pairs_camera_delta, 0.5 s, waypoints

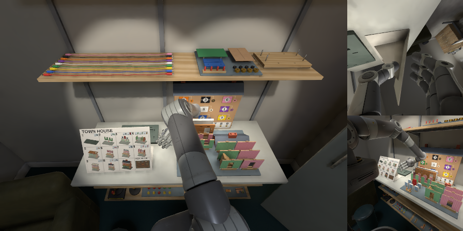R -81 162 1032, -72 69 8, 22 33 -92, 30, tips 0 -28 176, 30 25 178, 0 25 178, -30 25 178. Base. Camera 1010, 0 -72 -70

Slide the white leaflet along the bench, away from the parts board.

position x=-22 y=+1 z=+0 rotation rx=-9.1 ry=+5.4 rz=+2.5 grip=+1 thumb thumb_x=+0 thumb_y=+0 thumb_z=+0 index index_x=+0 index_y=+0 index_z=+0 middle middle_x=+0 middle_y=+0 middle_z=+0 ring ring_x=+0 ring_y=+0 ring_z=+0 | base forward=+0 left=+0 turn_left=+0.0
